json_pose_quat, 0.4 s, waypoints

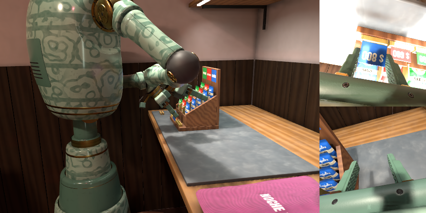R 367 -328 987, 77 -45 -44, -51 -86 -1, 57. L 361 -168 888, 55 -32 -77, 51 86 1, 49. Base. Camera -403 -1008 1179, 61 76 -22, 77 -63 -2
{"right": {"position": [0.367, -0.328, 0.987], "rotation": [0.137, 0.818, -0.225, 0.511], "gripper": 0.057}, "left": {"position": [0.361, -0.168, 0.888], "rotation": [0.330, 0.252, 0.906, -0.087], "gripper": 0.049}, "base": [0.000, 0.000, 0.000]}

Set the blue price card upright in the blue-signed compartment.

{"right": {"rotation": [0.139, 0.817, -0.223, 0.513]}, "left": {"position": [0.373, -0.175, 0.882], "rotation": [0.375, 0.245, 0.888, -0.103], "gripper": 0.046}, "base": [0.000, 0.000, -0.001]}
